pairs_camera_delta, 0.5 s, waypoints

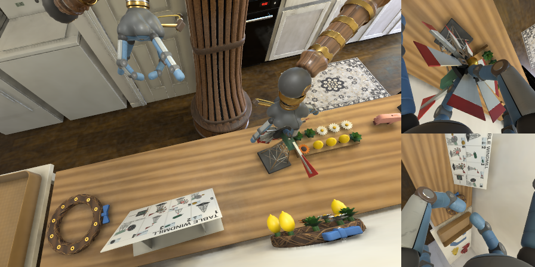R -164 -164 559, 1 92 38, -64 30 -71, 17, tips 0 -19 163, 146 0 158, 0 18 163, -146 0 157. L 337 -26 749, 29 40 87, -32 -82 48, 11, tips 0 14 175, 132 0 168, 0 -17 177, -132 0 168. Base. Camera 1754, -9 -46 -88

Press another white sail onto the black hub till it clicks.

R: position x=+0 y=+0 z=+0 grip=+1 thumb thumb_x=+0 thumb_y=+0 thumb_z=+0 index index_x=+0 index_y=+0 index_z=+0 middle middle_x=+0 middle_y=+0 middle_z=-1 ring ring_x=+0 ring_y=+0 ring_z=+0 | L: position x=+13 y=-6 z=+1 rotation rx=-6.8 ry=-17.5 rz=+9.6 grip=-11 thumb thumb_x=+0 thumb_y=-35 thumb_z=-29 index index_x=-15 index_y=+0 index_z=+8 middle middle_x=+0 middle_y=+52 middle_z=-52 ring ring_x=+13 ring_y=+0 ring_z=+7 | base forward=+0 left=+0 turn_left=+0.0
